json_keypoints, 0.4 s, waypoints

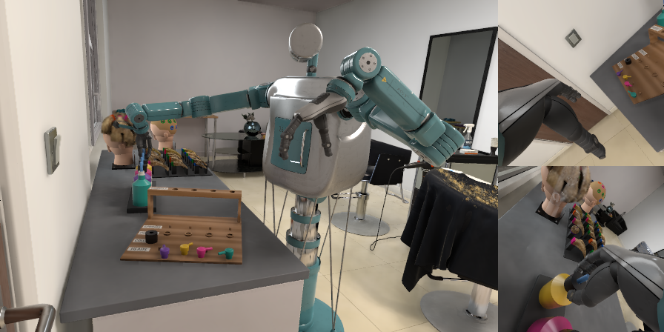R 507 -524 149, 0 0 -100, -67 -75 0, 31, tips 15 21 124, 24 67 125, 5 67 126. L 438 380 339, 0 0 -100, -97 26 0, 96, tips 15 12 123, 21 -106 124, 4 -106 125. Base. Camera 976 883 476, -58 -78 -24, -81 59 6
{"right": {"points": [506.5, -523.6, 269.5, 523.8, -505.2, 149.5, 489.9, -543.1, 149.5], "thumb": [14.8, 21.3, 124.1], "index": [24.5, 67.0, 125.0], "middle": [5.4, 67.3, 125.8]}, "left": {"points": [438.0, 380.0, 458.8, 382.0, 395.1, 338.9, 494.0, 365.2, 338.8], "thumb": [15.2, 12.0, 123.1], "index": [21.2, -105.6, 124.2], "middle": [4.1, -106.2, 125.3]}, "base": [0.0, 0.0, 0.000]}

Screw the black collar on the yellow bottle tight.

{"right": {"points": [507.9, -523.1, 268.7, 509.8, -490.2, 148.5, 505.5, -557.2, 148.8], "thumb": [14.6, 16.9, 124.1], "index": [23.5, 78.8, 125.3], "middle": [6.4, 79.7, 124.8]}, "left": {"points": [438.2, 380.5, 458.7, 382.1, 395.6, 338.7, 494.2, 365.6, 338.6]}}
